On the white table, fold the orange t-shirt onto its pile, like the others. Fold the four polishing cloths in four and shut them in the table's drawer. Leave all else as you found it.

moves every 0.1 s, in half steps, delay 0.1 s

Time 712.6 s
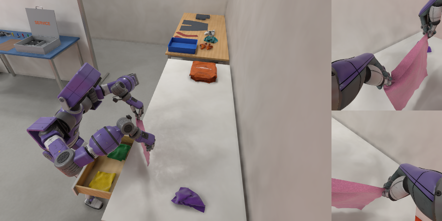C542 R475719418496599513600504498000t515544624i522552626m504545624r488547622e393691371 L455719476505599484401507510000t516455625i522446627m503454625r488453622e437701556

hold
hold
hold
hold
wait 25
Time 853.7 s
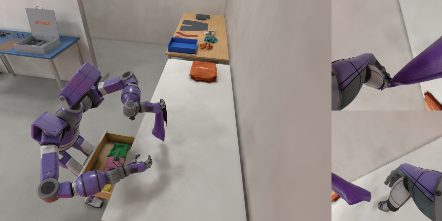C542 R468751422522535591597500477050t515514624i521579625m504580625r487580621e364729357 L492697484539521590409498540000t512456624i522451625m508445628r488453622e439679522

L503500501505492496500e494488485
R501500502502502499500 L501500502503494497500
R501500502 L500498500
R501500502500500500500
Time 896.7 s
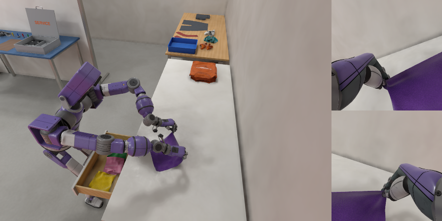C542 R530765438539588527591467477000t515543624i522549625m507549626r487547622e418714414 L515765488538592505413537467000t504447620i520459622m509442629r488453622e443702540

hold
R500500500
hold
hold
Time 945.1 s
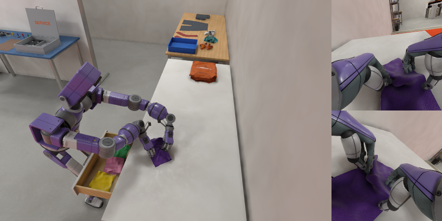C542 R476789462514599506547499412048t515515624i521578625m504578625r487579622e417726419 L496785466465592484473506596000t512451620i520454623m504443627r487453622e444727523

R501508502 L500500500
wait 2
Rm501501502
hold
Rm501502502
Rm500502502
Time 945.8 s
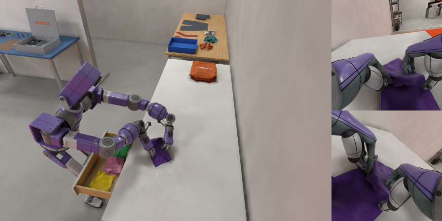C542 R476789462514599506547498412048t515515624i521578625m504577625r487579622e417726420 L496785466465592484473506596000t512451620i520455623m504443627r487453622e444727523

hold
Rt500503500i500497500m500499501r500497500
R501508502500500500500t500505500i500495500m500495501r500495500
Rt500505500i500495500m500495500r500495500
R499508503497500499500t500505500i500495500m500495500r500495500
Rt500502500i500498500m500499500r500494500
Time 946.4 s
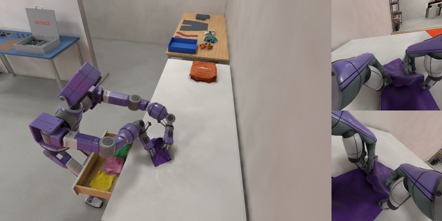C542 R476789462515599504547497412039t515519625i521573625m504573625r487573622e417726420 L496785466465592484473506596000t512451620i520455623m504443627r487453622e444727523

Rt500507499i500496499m500499500
Rt500511498i500494499m500498500r500496500
hold
Rm500497500r500498500
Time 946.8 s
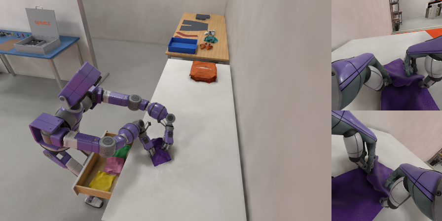C542 R476790462515599504547496412026t515529623i521567625m504572624r487568622e417726420 L496785466465592484473506596000t512451620i520455623m504443627r487453622e444727523

Ri500498500m500497500r500497500
Rt500499500i500499500r500497500
Rt500498501
Rr500498500
R500506500500500500500t500503500i500498500m500498501
R499508503497500499500t500505499i500497499m500497500
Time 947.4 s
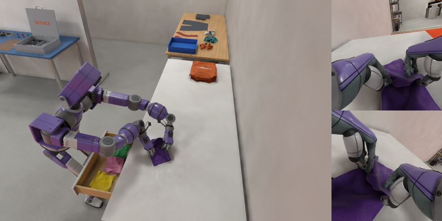C542 R476790462516599504547496412022t515530623i521565625m504569624r488564622e417726421 L496785466465592484473506596000t512451620i520455623m504443627r487453622e444727523

R499508503495502498500r500499500
Rt500504499i500497499m500497500r500498500
Ri500498500
R499508498500500500500
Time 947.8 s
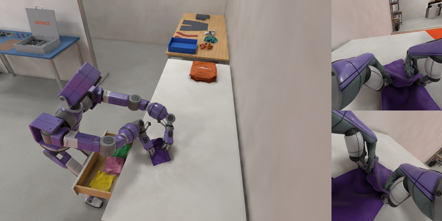C542 R476790462517599501546493411014t516535622i521562624m505566624r488562622e417726422 L496785466465592484473506596000t512451620i520455623m504443627r487453622e444727523

hold
Rt500502500i500499500m500499501r500499500
Rt500504499i500497499m500498500
R498508501498500501500t501515495i500491497m500495499
R499508503495500498500t503525489i499485495m500491498r500499500
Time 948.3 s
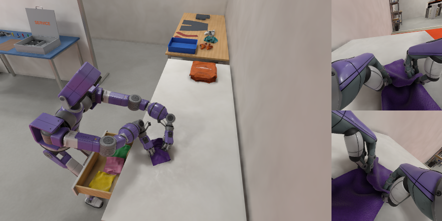C542 R476790462517598500546492412007t516539621i521558623m505563623r488561621e417726422 L496785466465592484473506596000t512451620i520455623m504443627r487453622e444727523

R499508503495502498500t503523489i499486495r500499500
R499508503497502499500t503521489i499485494m500493498r500498500
R498508501497500499500t503522489i499484494m500493498r500497500
Rt503523489i499483494r500497500
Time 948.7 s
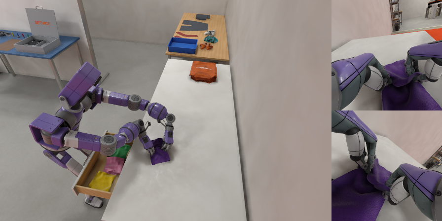C542 R476790462519598497545488411002t516543621i520559623m505560623r488559621e417727424 L496785466465592484473506596000t512451620i520455623m504443627r487453622e444727523

Rm500493498
Rt504524488i500482493m500492498r500498500
R500510500i501481493r500498500
Rt504525487m500491497
R498510501r500498500
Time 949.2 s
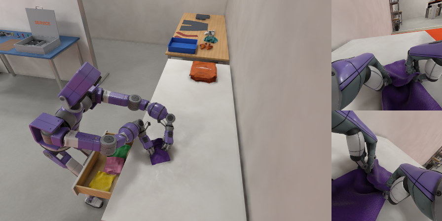C542 R476790462520598496545488412001t516542621i521558624m504558624r488556621e417727424 L496785466465592484473506596000t512451620i520455623m504443627r487453622e444727523

Ri497481492
Rt502526487
Ri498480492m501491497
hold
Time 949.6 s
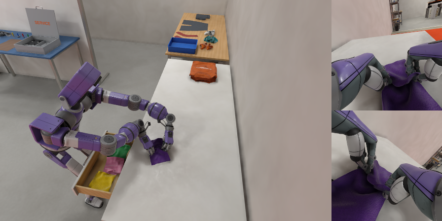C542 R476790462520598496545487412000t514543621i517558625m504557623r488554621e418727424 L496785466465592484473506596000t512451620i520455623m505443627r487453622e444727523

Rt504526486r500499500
Rt503526486m500490497r500498500
hold
Rt504527486
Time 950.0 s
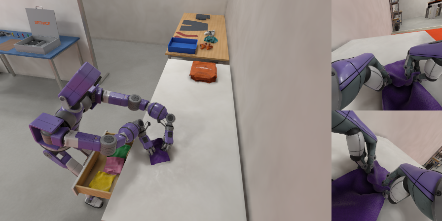C542 R476790462520598496545488412000t516543621i528554624m504558624r488552621e418727424 L496785466465592484473506596000t512451620i520455623m505443627r487453622e443727523

hold
R498508501503500501500 L502498499
R499502498505498502500m500489496r500499500e498510488 L502496499
R499496496507498502500 L502490499
R498488494507498502500 L501486502
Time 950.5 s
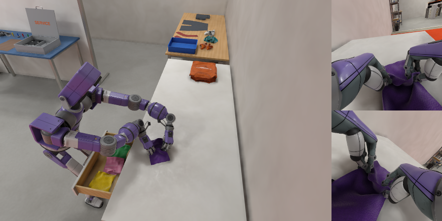C542 R476789461519598499546490412000t515544622i528553624m504558625r488551621e417727422 L496784465464592484473506596000t512451620i520455623m505443627r487453622e444727523

R497478492509496501500 L499482503501498497500
R499470492511494500500m501488495 L498480501
R499466492511494500500 L500478500
R499468492511496500500 L500474500499500498500
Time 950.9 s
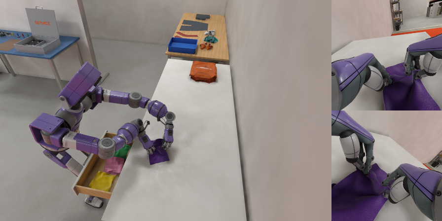C542 R476783460518598506549497413000t515544622i528553624m504558625r488551621e417724415 L496780466466593484472506596000t512451620i520455623m505443627r487453622e444724527

R500468494t505528485i492484493 L500474500
R500466496504498499500 L498474501
R499466496501498497500r500499500 L498474501501500497500e503476514
R498466494501498497500m501487494 L501470502
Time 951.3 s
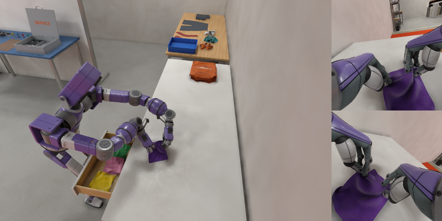C542 R476776459519598510550499414000t515544622i529552624m504558626r488551621e417720411 L496774466467593485473506596000t512450620i520455623m505442627r487453622e444720531

R499468496501498497500i491485493 L500470500501500497500
R499468496501498497500 L498470501
R500466496500498496500t505528485 L498470501501500497500
R500464496i492483492 L500468500501500497500
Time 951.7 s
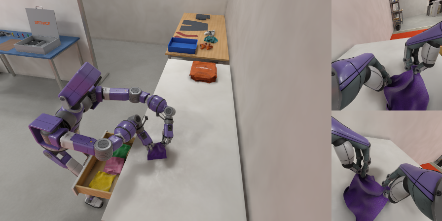C542 R476769458521597511552498414000t514545622i527552625m504558626r488550621e416717409 L496768466469594485473506596000t512450620i520455623m505442627r487453622e444716534

R499466496501500497500 L500468500501500497500
R499466498501500497500r500499500 L498468501
R499466498501498497500i494481491 L498466501501500497500
R499464496501498497500 L498464501
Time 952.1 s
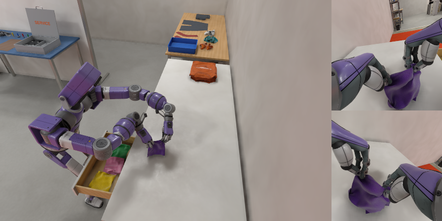C542 R476762458523597512552498415000t513545622i525554625m503558626r488550621e416713407 L496761466470595486473505596000t512450620i520455623m505442627r487453622e444713536

R500468496501498497500t507528485 L498466501501500497500
R501470497501500497500 L500470500
R500476500501500497500 L500478500
R500484500m501486494 L500484500
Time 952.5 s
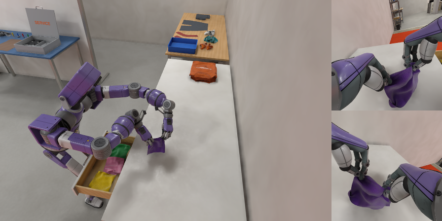C542 R476755457525596513553498415000t513545622i525554625m503558626r488549621e416710406 L496754466472595487473505596000t512450620i520455623m505442627r487453622e444709537

R500492500 L498490501
hold
hold
R500500500i495480490r500499500
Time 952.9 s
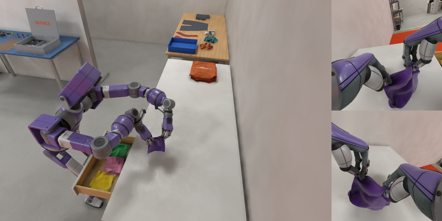C542 R476754457525596513553498415000t512545622i525554625m503558626r488549621e416709406 L495753466472595487473505596000t512450620i520455623m505442627r487453622e444709537

hold
hold
hold
hold
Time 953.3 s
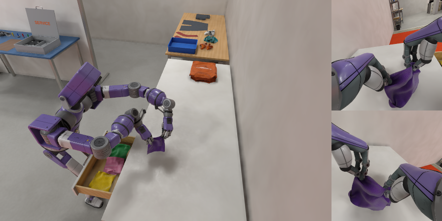C542 R476754457525596513553498415000t510545622i521555626m502559626r488548621e416709406 L495753466471595487473505596000t512450620i520455623m505442627r487453622e444709537

hold
hold
hold
hold
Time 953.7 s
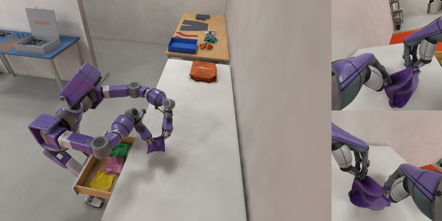C542 R476754457525596513553498415000t510545622i521555626m502559626r488548621e416709406 L495753466471595487473505596000t512450620i520455623m505442627r487453622e444709537

hold
hold
hold
hold
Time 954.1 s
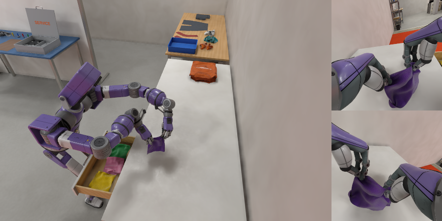C542 R476754457525596513553498415000t510545622i521555626m502559626r488548621e416709406 L495753466471595487473505596000t512450620i520455623m505442627r487453622e444709537

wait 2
R497500497500496500500 L497500499501498497500
R495498491500494500500 L495500498501494497500
R491498486500492500500 L488500496500490500500e493486526
R487498483500488500500 L485500493500488500500e491486529
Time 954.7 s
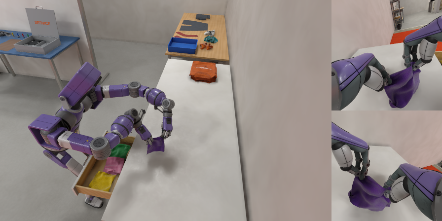C542 R475754456525596514555498417000t510545622i521555626m502559626r488548621e415709403 L495753466473595486470505595000t512450620i520455623m505442627r487453622e444707540

R484496480500484500500 L480498492501486497500
R481496477500482500500 L476498492501484497500
R481496477500482500500 L476500494501482497500
R481498477500484500500 L475502494502482499500
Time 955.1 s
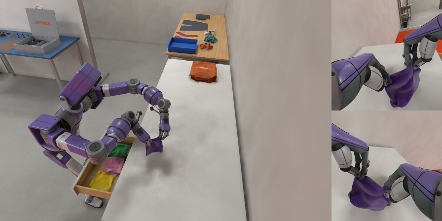C542 R471754452523596516564497424000t510545622i521555626m502559626r488548621e411708394 L490753464476596484460505592000t512450620i520454623m505442627r487453622e441705547

R482498479498484501500 L474500493502482499500
R480498480498482501500 L474500493499484498500
R480498480500482500500 L472500493499482498500
R478498480500482500500e473490461 L470500494499482498500
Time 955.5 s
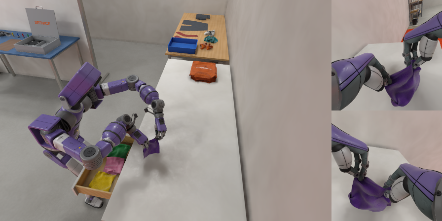C542 R467753448521596518574497432000t510545622i521555626m502559626r488548621e406708386 L484753462479596482449505586000t512450620i520455623m505442627r487453622e439701552

R479498482500482500500 L471500496501482497500
R479498482500482500500 L471500496502484499500e488466513
R479502482500482500500 L471500496500484500500
R479500484499484498500 L471500496499482498500
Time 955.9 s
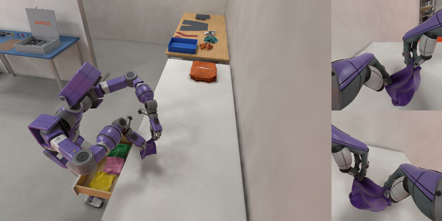C542 R463753444519596521582497443000t510545622i521555626m502558626r488548621e400707379 L478753461482596479438505579000t512450620i520455623m505442627r487453622e437695555

R477498485499484498500 L469500497499482498500
R477500485499482498500 L470502498501482497500
R477500485499482498500 L470502498501482497500
R477502485499482498500i498478490 L467502497501482497500
